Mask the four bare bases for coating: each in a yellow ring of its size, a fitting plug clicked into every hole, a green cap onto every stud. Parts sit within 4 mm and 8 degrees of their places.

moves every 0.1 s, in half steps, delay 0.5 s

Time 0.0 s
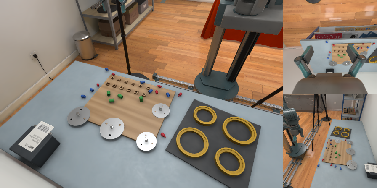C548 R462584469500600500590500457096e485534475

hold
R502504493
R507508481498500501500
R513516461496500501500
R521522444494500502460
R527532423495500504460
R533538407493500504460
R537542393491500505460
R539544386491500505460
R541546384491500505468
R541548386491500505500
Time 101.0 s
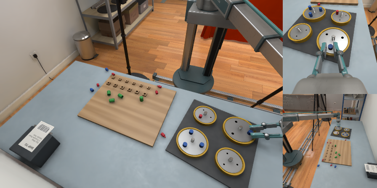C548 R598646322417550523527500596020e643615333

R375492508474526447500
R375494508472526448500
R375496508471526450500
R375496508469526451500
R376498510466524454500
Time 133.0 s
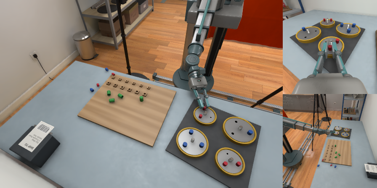C548 R560647357507525404400500492012e565626434

R499512498502500501500
R500502500498500501510
R501500502498500501505
hold
hold
hold
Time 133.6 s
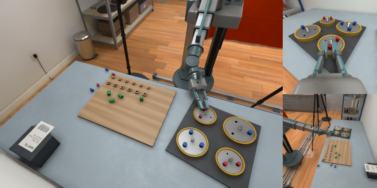C548 R560649357507526404400500493012e565628433

hold
hold
hold
R500486500
R500470500
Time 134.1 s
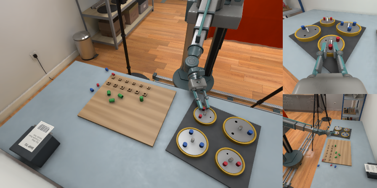C548 R560649357507525403400500493017e565628434

R494448502
R483440507502500499505
R448448522502498499500
R413470538504494501500
R387490548504492501500
R377502551504492501500
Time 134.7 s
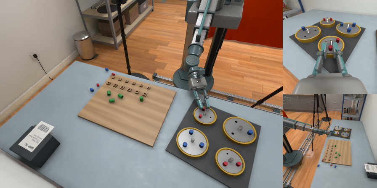C548 R560647357507525404400500493017e565626434

R375506551504492501500
R376508553504494501500
R376508553504494501500
R376508553504494501500
R375508551504492501500
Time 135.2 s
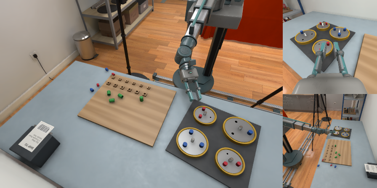C548 R547637362510528404401500490022e553617438

R375510551504492501500
R375510551504492501500
R375508551504494501500
R376508553504494501500
R376508553506494500500
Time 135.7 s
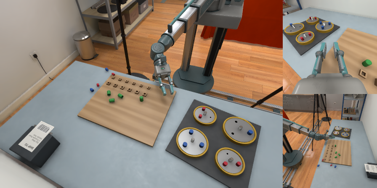C548 R519639374515531406401500484022e526617447

R376510553506492500500
R375510551505492503500
R375510551505492503500
R375508551504494501500
R375508551504494501500
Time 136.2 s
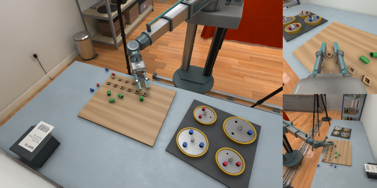C548 R491641386520534408402500479022e498617454

R377510551504494501500
R379512550505494503500
R385514549505494503500
R398516545504494501500
R417520535502494501500
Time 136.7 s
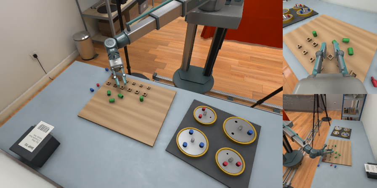C548 R463643398525538411404500473022e469618462

R444522523
R469524513
R487518506
R496508501502500499500
R500502500
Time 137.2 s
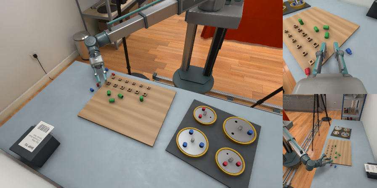C548 R436646409529541414405500468022e442619469

hold
hold
R498508501
R498516501
R498522501
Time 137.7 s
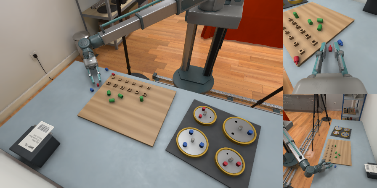C548 R429650412530542414406500467022e434622471

R498520501
R500516500
R500510500
hold
R500502500
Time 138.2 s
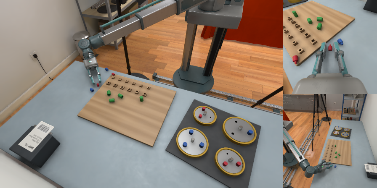C548 R428651412530542415406500467022e434623471

hold
hold
R500500500500500500478
hold
hold
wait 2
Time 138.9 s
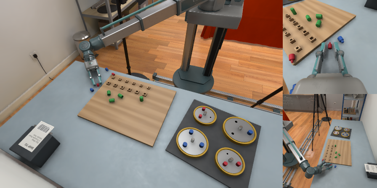C548 R428654412530542415406500467022e433626471

hold
R500492500
R500480500
R507464496502500501500
R524454489507500502500
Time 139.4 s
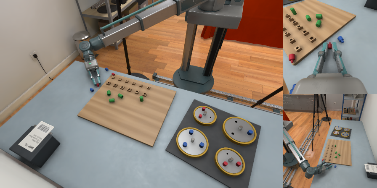C548 R428654412530542415406500467012e433626471

R549452475514500506500
R577458463524498510500
R596468451531498512500
R609478445533498511500
R612484442535498513500
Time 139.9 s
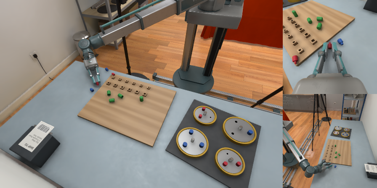C548 R429650412530543415406500467011e434623471

R612488442535498513500
R612490442535498513500
R612490442533498513500
R610490442533498513500
R612492442535498513500
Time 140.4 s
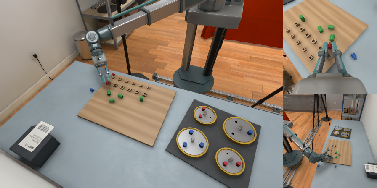C548 R448642402527561426406500466011e451607459

R612492442535498513500
R612492442535498513500
R611492444533498513500
R610492442533498513500
R612492442533498513500
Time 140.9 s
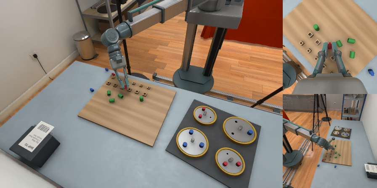C548 R473640389521581445407500464011e477595439

R612494442535498513500
R612494442535498513500
R612494442535498513500
R612494442533498513500
R612494442533498513500
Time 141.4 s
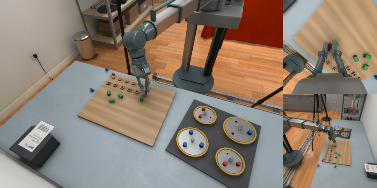C548 R498638376512594469407500463011e504586416

R610494442534498515500
R610494440534498515500
R612496440534498515500
R612498442533498513500
R610500442533498513500
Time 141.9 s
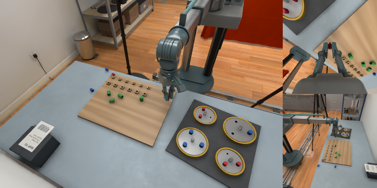C548 R523637363502600495408500461011e531582391

R606504444533498513500
R594512451529498512500
R574526461522498510500
R549534475514500506500
R524536489
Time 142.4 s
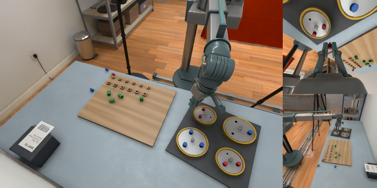C548 R548636350490597521408500460011e558582365

R507528496
hold
hold
hold
hold
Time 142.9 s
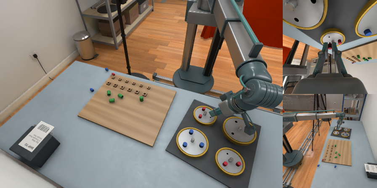C548 R566641341482591538409499459011e580588345

R499506502
R497512503
R497514503
R499512502
R500510500
R500512500
R499518498
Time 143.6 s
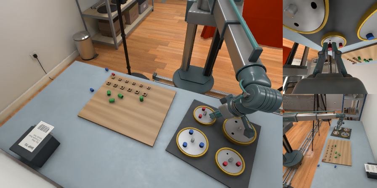C548 R566643341483591538409500459011e580592344

R499526498498500499500
R499534498
R499538498
R499534498
R499532498
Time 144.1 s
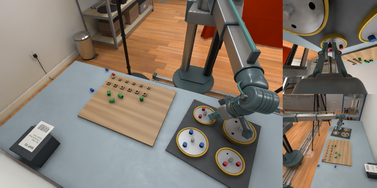C548 R566646342482591538409500459011e580594344

hold
hold
R500518500
R500504500500500500510
R500502500500500500505
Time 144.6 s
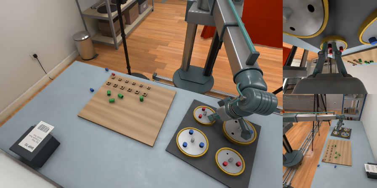C548 R566648342482591538409499459011e580596344

hold
hold
R500502500500500500500
hold
hold
hold
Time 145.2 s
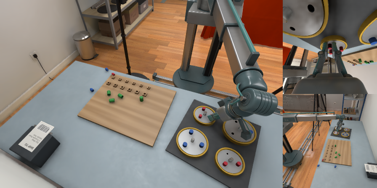C548 R566648342483591538409500459011e580596344

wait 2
R501488502
R499474502
R483460507500498500500
R461456516500498500508
R429468527500496500500
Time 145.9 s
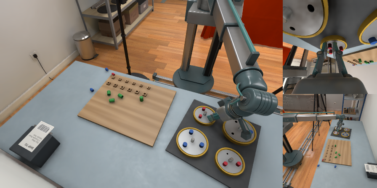C548 R566648342483591538409500459016e580596344

R403480539500494500500
R386490546500492500500
R379496548500490500500
R379500548500490500500
R379500548500492500500
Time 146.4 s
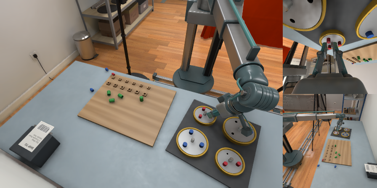C548 R563642343482591538409500458017e578590346

R379500548500492500500
R377500549501492502500
R379502548501492502500
R379502548500492500500
R379502548500492500500
